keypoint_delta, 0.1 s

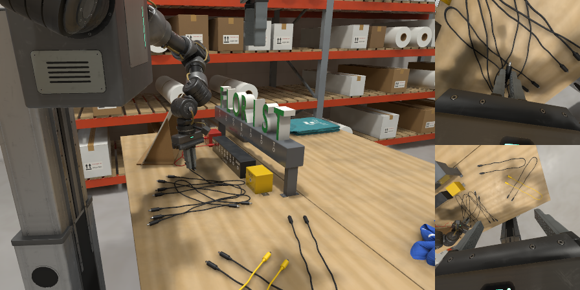R 74 -3 658, 0 100 0, 5 0 -100, 110. L -101 424 1045, 9 100 -4, -71 3 -70, 11. Base. Camera 530, 0 32 95, 100 1 0

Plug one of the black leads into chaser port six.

R500500499500499501500499501 L510495557534497514507496507 B500500500
